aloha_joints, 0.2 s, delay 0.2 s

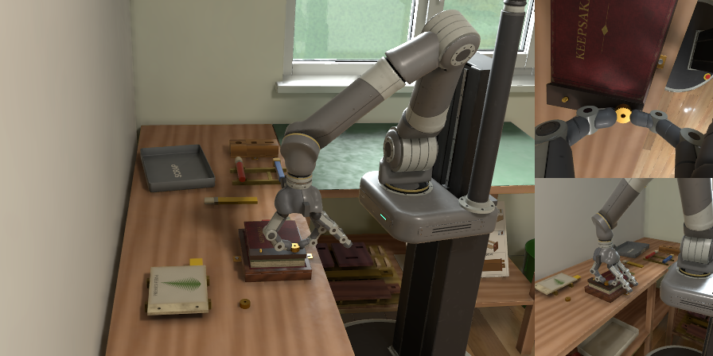R joints -85 28 -76 133 25 55 148, 414 114 78, 0 0 -100, -100 2 0, 16, tips 0 -22 157, 30 127 155, 0 18 160, -30 126 155. Torso joints 660. Base. Camera 918 1412 913, -28 -86 -42, -95 30 3
[-1.488, 0.496, -1.330, 2.324, 0.430, 0.952, 2.585, 0.11, 0.000, -0.022, 0.157, 0.030, 0.127, 0.155, 0.000, 0.018, 0.160, -0.030, 0.126, 0.155, 0.660, 0.000, 0.000, 0.000]

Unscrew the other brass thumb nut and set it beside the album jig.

[-1.341, 0.329, -1.121, 2.324, 0.232, 0.839, 1.988, 0.01, 0.000, -0.004, 0.147, 0.030, 0.126, 0.155, 0.000, -0.011, 0.141, -0.030, 0.127, 0.155, 0.660, 0.000, 0.000, 0.000]
